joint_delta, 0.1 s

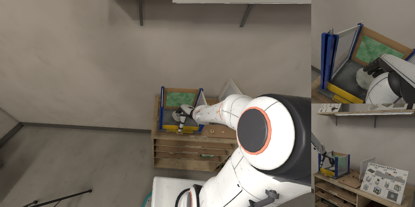R joints 7 2 138 85 18 -93, 546 39 158, 5 23 -97, 100 2 5, 136, tips 22 -16 175, 30 148 177, 6 149 178, -17 147 173, -40 146 146. Torso joints 551. Base. Camera 23 163 821, 72 6 -69, 8 -100 0

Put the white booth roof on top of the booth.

Rt500500500i501500500m500500500r500502499l500501500
